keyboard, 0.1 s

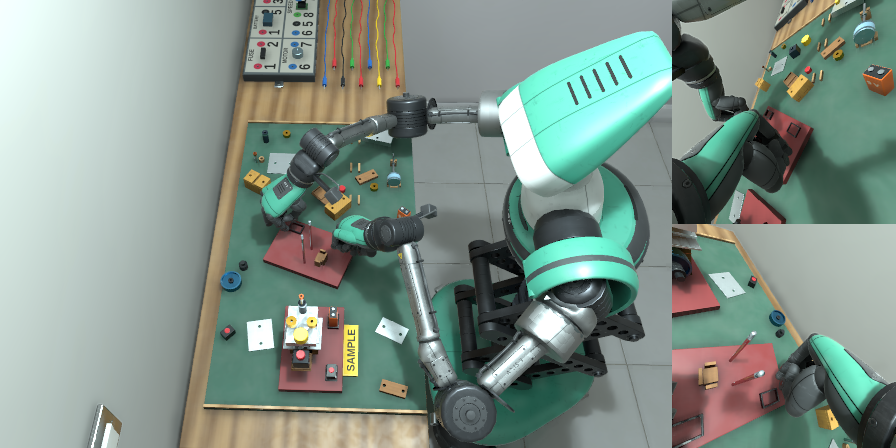R -117 1086 742, 4 100 4, -90 5 -44, 0, tips 21 44 80, 17 48 124, 6 43 74, -10 40 66, -22 39 59. L 32 1089 677, -15 99 -9, 62 2 -78, 0, tips 21 -44 80, 17 -48 124, 6 -43 75, -10 -40 66, -22 -39 59. Base. Camera 1157, 0 82 57, 100 0 0

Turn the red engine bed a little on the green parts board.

R> a9 f1 s16 q5 L> a1 f4 w19 e6
